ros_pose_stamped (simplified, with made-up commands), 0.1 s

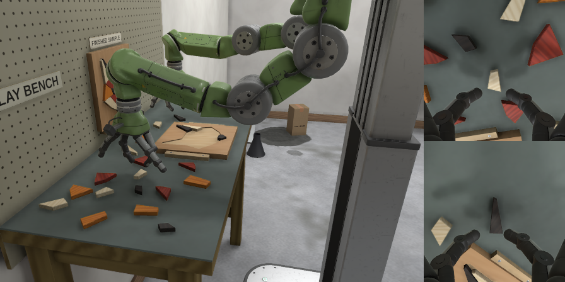R 564 -323 56, 0 0 -100, -68 -73 0, 126, tips 18 -99 131, 18 104 128, -18 21 146, -18 -29 147. L 512 183 51, 0 0 -100, 97 -23 0, 126, tips 18 99 131, 18 -104 128, -18 -25 147, -18 25 147. Base. Camera 142 895 449, 20 -90 -39, -98 -22 0
right_pose: {position: {x: 0.5644, y: -0.3234, z: 0.0558}, orientation: {x: -0.930, y: 0.367, z: 0.001, w: 0.000}}
right_gripper: {position: 0.1261}
right_thumb: {thumb_x: 0.0185, thumb_y: -0.0986, thumb_z: 0.1308}
right_index: {index_x: 0.0184, index_y: 0.1038, index_z: 0.1281}
right_middle: {middle_x: -0.0184, middle_y: 0.0208, middle_z: 0.1464}
right_ring: {ring_x: -0.0184, ring_y: -0.0292, ring_z: 0.1466}
left_pose: {position: {x: 0.5124, y: 0.1834, z: 0.0507}, orientation: {x: 0.784, y: 0.620, z: 0.000, w: 0.001}}
left_gripper: {position: 0.1261}
left_thumb: {thumb_x: 0.0184, thumb_y: 0.0989, thumb_z: 0.1309}
left_index: {index_x: 0.0184, index_y: -0.1038, index_z: 0.1281}
left_middle: {middle_x: -0.0184, middle_y: -0.0249, middle_z: 0.1466}
left_ring: {ring_x: -0.0184, ring_y: 0.0248, ring_z: 0.1466}
base: {forward: 0.0000, left: 0.0000, turn_left: 0.000}

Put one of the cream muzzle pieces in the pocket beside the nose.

right_pose: {position: {x: 0.5644, y: -0.3235, z: 0.0558}, orientation: {x: -0.930, y: 0.367, z: 0.001, w: 0.000}}
right_thumb: {thumb_x: 0.0184, thumb_y: -0.0986, thumb_z: 0.1307}
right_index: {index_x: 0.0184, index_y: 0.1032, index_z: 0.1276}
right_middle: {middle_x: -0.0184, middle_y: 0.0209, middle_z: 0.1463}
right_ring: {ring_x: -0.0184, ring_y: -0.0297, ring_z: 0.1472}
left_pose: {position: {x: 0.5124, y: 0.1830, z: 0.0311}, orientation: {x: 0.781, y: 0.625, z: 0.000, w: 0.001}}
left_thumb: {thumb_x: 0.0184, thumb_y: 0.0963, thumb_z: 0.1335}
left_index: {index_x: 0.0184, index_y: -0.1056, index_z: 0.1263}
left_middle: {middle_x: -0.0184, middle_y: -0.0248, middle_z: 0.1467}
left_ring: {ring_x: -0.0184, ring_y: 0.0247, ring_z: 0.1466}
base: {forward: 0.0000, left: 0.0001, turn_left: 0.000}
